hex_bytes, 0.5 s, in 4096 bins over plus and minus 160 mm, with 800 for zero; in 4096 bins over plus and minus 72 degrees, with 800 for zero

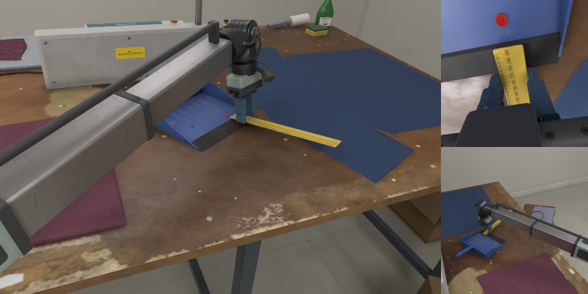R 101 491 859, 13 99 -11, 64 0 77, 33. Camera 522, 4 57 82, 100 -6 0

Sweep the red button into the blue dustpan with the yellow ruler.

8887FB824800800801FFF
